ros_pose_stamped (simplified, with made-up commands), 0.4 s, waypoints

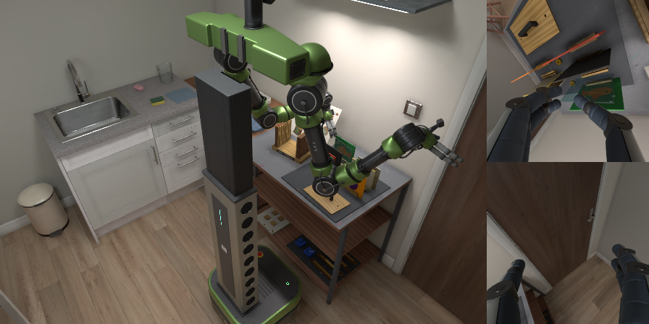R 472 -559 560, 71 -50 -50, -57 -82 0, 126, tips 0 -75 146, 12 74 147, -12 74 147. L 623 62 236, 2 -49 -87, 57 72 -40, 18, tips 0 18 145, 12 -17 146, -12 -17 147. Base. Camera -692 -933 1331, 45 64 -63, 80 -60 -4
right_pose: {position: {x: 0.4721, y: -0.5587, z: 0.5596}, orientation: {x: 0.827, y: -0.261, z: 0.476, w: 0.150}}
right_gripper: {position: 0.1261}
right_thumb: {thumb_x: 0.0000, thumb_y: -0.0748, thumb_z: 0.1456}
right_index: {index_x: 0.0115, index_y: 0.0737, index_z: 0.1467}
right_middle: {middle_x: -0.0115, middle_y: 0.0736, middle_z: 0.1467}
left_pose: {position: {x: 0.6225, y: 0.0624, z: 0.2359}, orientation: {x: 0.288, y: 0.923, z: -0.240, w: 0.084}}
left_gripper: {position: 0.0176}
left_thumb: {thumb_x: 0.0000, thumb_y: 0.0177, thumb_z: 0.1453}
left_index: {index_x: 0.0115, index_y: -0.0169, index_z: 0.1465}
left_middle: {middle_x: -0.0115, middle_y: -0.0171, middle_z: 0.1469}
base: {forward: 0.0000, left: 0.0000, turn_left: 0.000}

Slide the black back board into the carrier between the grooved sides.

left_pose: {position: {x: 0.6152, y: 0.0477, z: 0.2335}, orientation: {x: 0.477, y: 0.871, z: -0.116, w: -0.008}}
left_gripper: {position: 0.0179}
left_thumb: {thumb_x: 0.0000, thumb_y: 0.0183, thumb_z: 0.1459}
left_index: {index_x: 0.0115, index_y: -0.0170, index_z: 0.1470}
left_middle: {middle_x: -0.0115, middle_y: -0.0168, middle_z: 0.1470}
base: {forward: 0.0001, left: 0.0000, turn_left: 0.000}
